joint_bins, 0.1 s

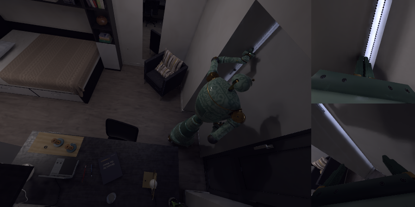R joints -43 20 -21 109 -70 14 -103, 197 -91 1083, 70 61 -37, 52 -79 -31, 110. L joints 85 59 -58 110 28 -99 -85, 547 431 1727, 80 57 21, 58 -82 1, 3. Torso joints 671. Base. Camera -903 -447 2445, 22 47 -85, 96 -25 11

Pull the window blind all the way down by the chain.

128 128 128 128 128 128 128 255 128 128 128 128 128 128 128 0 128 128 128 128
